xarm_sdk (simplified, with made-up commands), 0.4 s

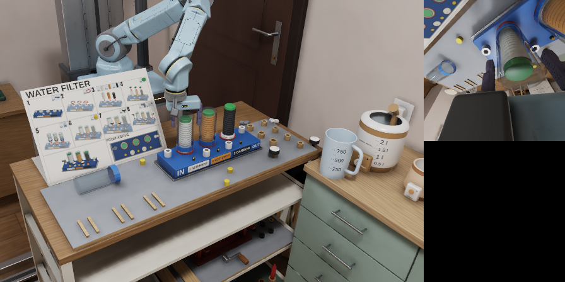R 553 -14 960, -1 0 -100, 34 94 0, 72. Base. Camera 1547 -616 1584, -69 52 -51, 58 81 5
arm.set_servo_cartesian([552.6, -14.1, 960.1, 179.9, -0.5, 159.8])
arm.set_gripper_position(849)
base.move(0.0, 0.0, 0.0)

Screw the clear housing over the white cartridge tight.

arm.set_servo_cartesian([583.8, -11.1, 961.7, 179.5, 0.0, 211.3])
arm.set_gripper_position(850)
